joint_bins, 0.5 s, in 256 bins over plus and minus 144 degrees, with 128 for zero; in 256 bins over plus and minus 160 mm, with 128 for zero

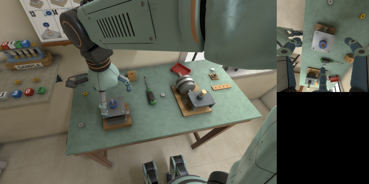R joints -39 2 102 -8 68 56, 329 245 187, 0 -1 -100, 96 -27 0, 129, tips 0 -72 147, 62 36 147, -63 36 147. Torso joints 150. Base. Camera 54 196 571, 57 -12 -81, -20 -98 0

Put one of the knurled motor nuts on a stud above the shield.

126 129 125 128 130 129 173 128 135 128 116 121 128 141 121 128 128 128 128 128
